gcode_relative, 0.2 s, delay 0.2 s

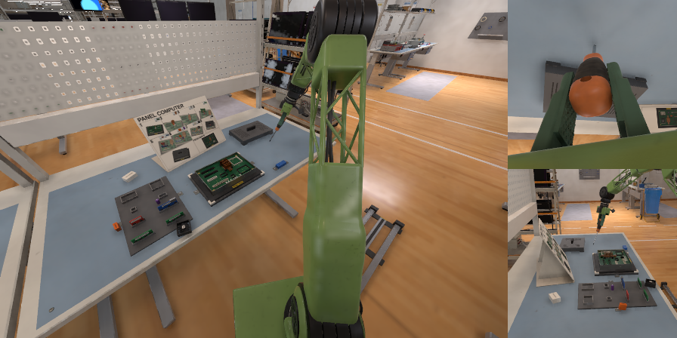R 934 -133 143, 14 24 -96, -86 51 0, 32. Base. Camera 22 181 618, 74 -12 -66, -16 -99 0

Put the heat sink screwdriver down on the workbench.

G91 G1 X-17.6 Y-29.7 Z-35.8 A-5.0 B2.7 C-0.1 S28.9
